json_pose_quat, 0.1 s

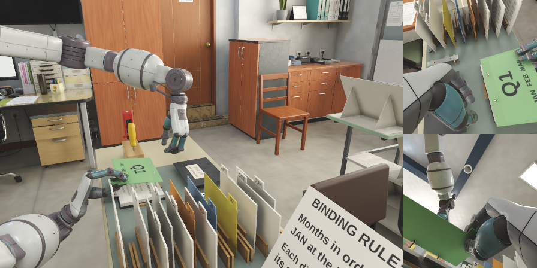R 500 267 882, 94 35 0, 0 0 100, 0, tips 22 49 152, 33 66 154, 9 66 154. L 637 441 931, -43 29 -86, -47 73 49, 18, tips 21 -39 153, 30 -77 154, 6 -77 155. Base. Camera 751 -590 1351, 2 94 -34, 100 -2 -2
{"right": {"position": [0.500, 0.267, 0.882], "rotation": [0.404, 0.405, 0.581, 0.580], "gripper": 0.000, "thumb": [0.022, 0.049, 0.152], "index": [0.033, 0.066, 0.154], "middle": [0.009, 0.066, 0.154]}, "left": {"position": [0.637, 0.441, 0.931], "rotation": [0.164, 0.296, -0.916, -0.213], "gripper": 0.018, "thumb": [0.021, -0.039, 0.153], "index": [0.030, -0.077, 0.154], "middle": [0.006, -0.077, 0.155]}, "base": [0.000, 0.000, 0.000]}

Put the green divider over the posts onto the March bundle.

{"right": {"position": [0.500, 0.266, 0.869], "rotation": [0.398, 0.415, 0.591, 0.565], "gripper": 0.001, "thumb": [0.025, 0.073, 0.143], "index": [0.031, 0.055, 0.150], "middle": [0.008, 0.054, 0.148]}, "left": {"thumb": [0.021, -0.038, 0.153], "middle": [0.006, -0.078, 0.154]}}
